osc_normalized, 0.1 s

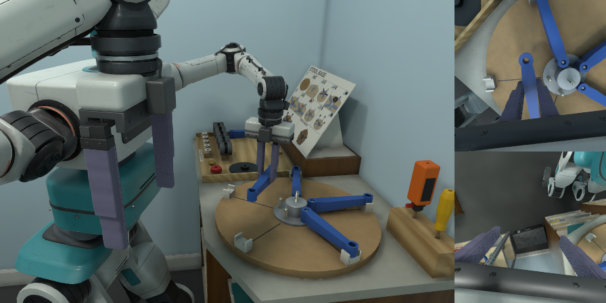R 300 -330 1123, 0 0 -100, 0 100 0, 128. L 403 224 898, -1 1 -100, 97 -22 -1, 25. Base. Camera 481 -667 1350, -20 90 -39, 98 22 0

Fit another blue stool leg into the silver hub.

[0.000, 0.000, 0.000, 0.000, 0.000, 0.000, -1.00, 0.044, -0.156, -0.009, -0.006, 0.010, -0.131, 0.99, 0.000, 0.000, 0.000]
